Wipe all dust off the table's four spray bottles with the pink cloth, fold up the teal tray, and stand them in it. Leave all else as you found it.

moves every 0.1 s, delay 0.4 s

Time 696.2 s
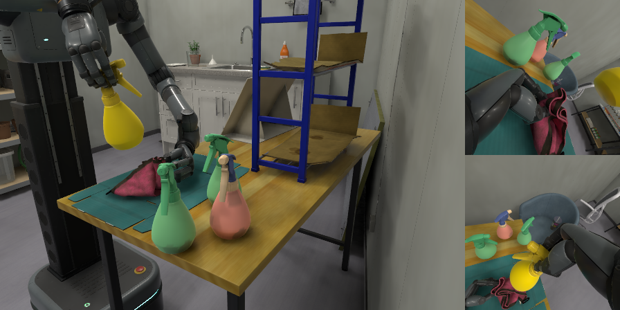C519 R431515430522594525524520405010t515527625i524554626m506554625r487551621e333475400 L448585461434513426425479563004t514473623i523453624m506452624r488455620e426537584

hold
hold
hold
R498499500499491496500
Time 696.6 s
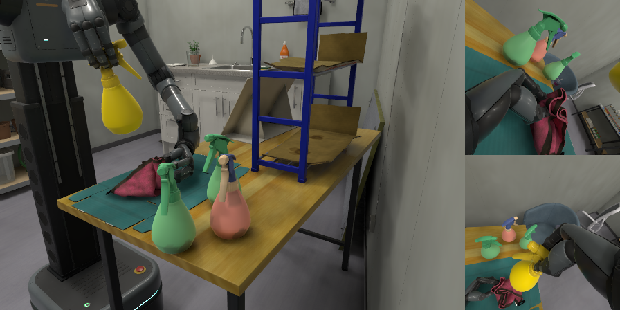C519 R432508431520595523531516406010t515527625i524554626m506554625r487551621e335473400 L448585461434513426425479563004t514473623i523453624m506452624r488454620e426537584

R497500500498482494500
R496500501497479493500
R496500502497480493500e475525505
R497500502497481493500e483557510
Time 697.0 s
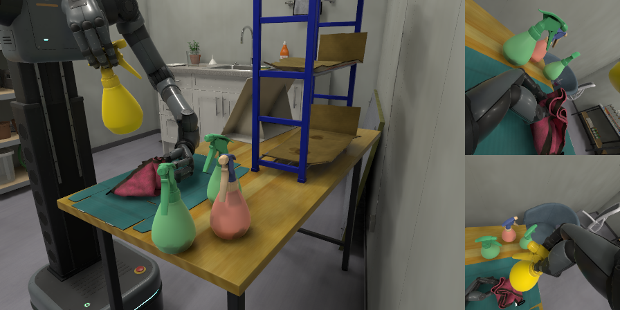C519 R432508431520595523533516407010t515527625i524554626m506554625r487551621e332472400 L448585461434513426425479563004t514473623i523453624m506452624r488454620e426537584

R497502500498482494500e486567515
R496501499497478493500e486565522
R493501499494470489500e476556528
R491502499493463485500e465531525
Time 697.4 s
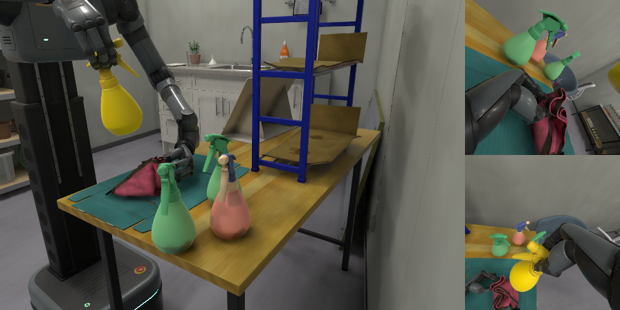C519 R431508432522594525561507421010t515527625i524554626m506554625r487551621e322483402 L448585461434513426425479563004t514473623i523453624m506452624r488454620e426537584

R489503499491459484500e464509518
R489503498491458483500e472501512
R491503496491458483500e485503508
R492504496491459483500e499509506
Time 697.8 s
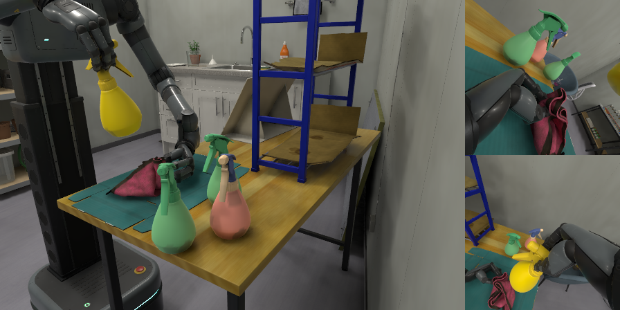C519 R430509431524593528583496444010t515527625i524554626m506554625r487551621e316503410 L448585461434513426425479563004t514473623i523453624m506452624r488454620e426537584

R491504496490459482500e512515504
R490505496490458482500e522517501
R491505495489457481500
R492504495489460482500
